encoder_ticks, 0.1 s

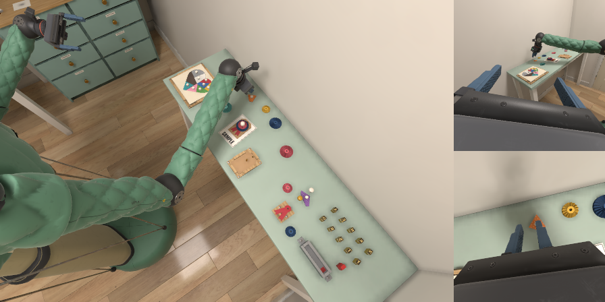R joints 21 7 -10 87 -4 -80 29, 887 -262 70, 48 -18 -86, -35 -94 0, 27. L joints -13 22 23 117 105 -73 91, 571 371 268, 49 -87 -7, -82 -43 -37, 110. Torso joints 900. Base. Camera 288 -582 936, 30 23 -92, 59 -81 -1
2289,2130,1936,3041,1997,1142,2381,27,1904,2295,2309,3382,3248,1216,3089,110,900,0,0,2048

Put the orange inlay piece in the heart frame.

2290,2136,1943,3023,2000,1159,2380,27,1904,2295,2309,3381,3248,1215,3089,110,900,0,0,2048
